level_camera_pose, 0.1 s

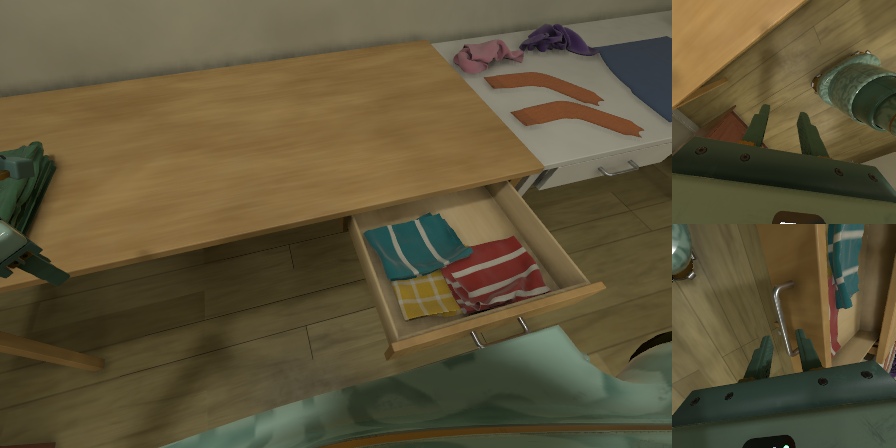R 378 637 116, -17 76 62, -20 -65 74, 33. L -433 402 190, -1 100 0, 86 0 -50, 39. Base. Head -15 56. Camera 1395, 0 83 56, 100 0 0
R595659279483576562480435574033 L392601297499600500586500450039 B500500500 E500500

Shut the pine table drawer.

R594662281
